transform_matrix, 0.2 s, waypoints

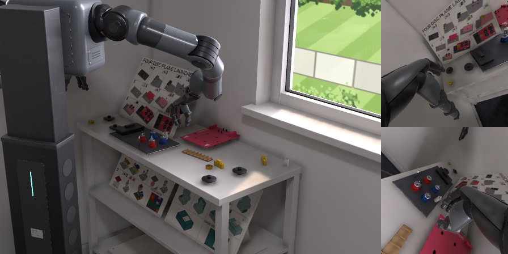R 432 -307 101, 9 -6 -99, 37 93 -3, 30, tips 16 23 123, 26 70 125, 6 70 124, -13 40 67. L 418 179 194, 0 0 -100, -94 34 0, 96, tips 17 13 122, 29 -106 123, 6 -107 125, -18 -107 121. Base. Camera -1542 -1036 849, 89 31 -34, 33 -94 0
right matrix: -0.927 0.365 0.087 0.432 0.361 0.931 -0.062 -0.307 -0.104 -0.026 -0.994 0.101; gripper: 0.030; thumb: 0.016 0.023 0.123; index: 0.026 0.070 0.125; middle: 0.006 0.070 0.124; ring: -0.013 0.040 0.067
left matrix: -0.341 -0.940 -0.004 0.418 -0.940 0.341 -0.002 0.179 0.003 0.003 -1.000 0.194; gripper: 0.096; thumb: 0.017 0.013 0.122; index: 0.029 -0.106 0.123; middle: 0.006 -0.107 0.125; ring: -0.018 -0.107 0.121
base: 0.000 0.000 0.000

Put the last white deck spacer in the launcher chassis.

right matrix: -0.628 0.757 0.182 0.417 0.752 0.650 -0.111 -0.381 -0.202 0.067 -0.977 0.101; index: 0.025 0.070 0.125
left matrix: -0.341 -0.940 -0.005 0.419 -0.940 0.341 -0.001 0.180 0.003 0.004 -1.000 0.195
base: 0.000 0.000 0.001
